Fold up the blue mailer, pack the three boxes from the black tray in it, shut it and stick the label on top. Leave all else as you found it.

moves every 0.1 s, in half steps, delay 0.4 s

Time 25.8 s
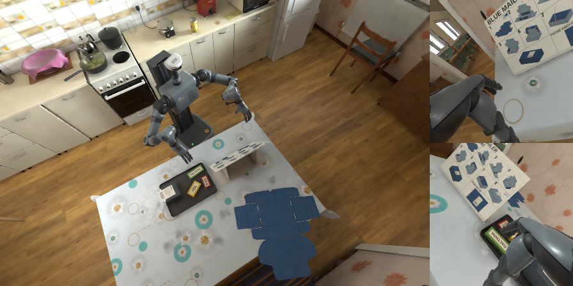C564 R423814381501600499573499432096t517487622i529606624m506607625r482607621e344829420 L533818464499600500427499568096t517513622i529394623m506393625r482393621e516816560

hold
R500496500 L500496500
R500486500e500486500 L500486500e500486500
R500474500e499472502 L500472500e499472502
R500460500e499460502 L499460502e499460502
R499452502e501454498 L499452502e501456498
R500446500e502452494 L500446500e502452496
R500450500e504454495 L500450500e502454496
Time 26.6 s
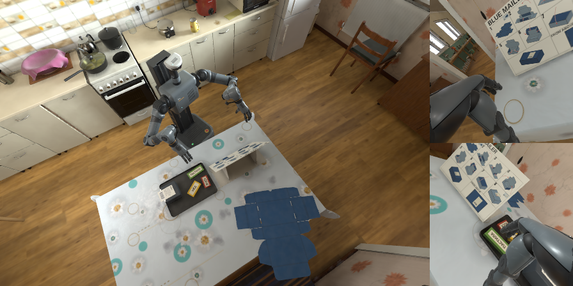C564 R424812381501600499573499432096t517487622i529606624m506607625r482607621e344828420 L533815464499600500427499568096t517513622i529394623m506393625r482393621e516815560

R500454500e501458498 L500456500e501456498
R500458500e500458500 L500458500e500458500
R500460500e499458502 L500458500e500458500
R500458500e500458500 L500456500e500456500
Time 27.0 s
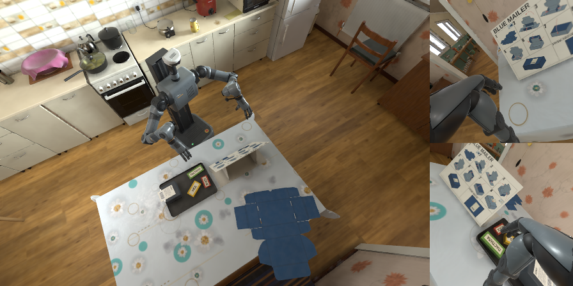C564 R424801381501600499573499432096t517487622i529606624m506607625r482607621e344818419 L533805465499600500427500568096t517513622i529394623m506393625r482393621e517806559

R500458500e500458500 L500458500e500458500
R500458500e500458500 L500460500e500460500
R500460500e499460502 L500462500e500460500
R499460502e499460502 L498460499e500460500
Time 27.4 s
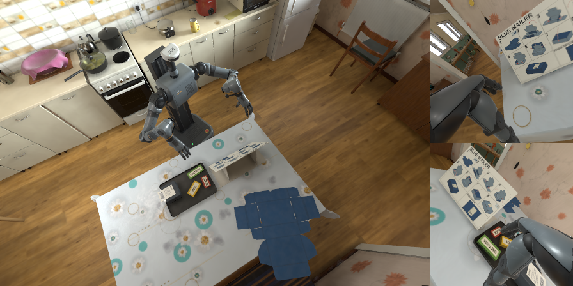C564 R424792381501600499573499432096t517487622i529606624m506607625r482607621e344809419 L533795465499600500427499568096t517513622i529394623m506393625r482393621e517796559

R499460502e499460502 L500460500e499460502
R500468500e496464505 L500468500e498462504
R500482500e495474507 L500480500e498474506
R500494500
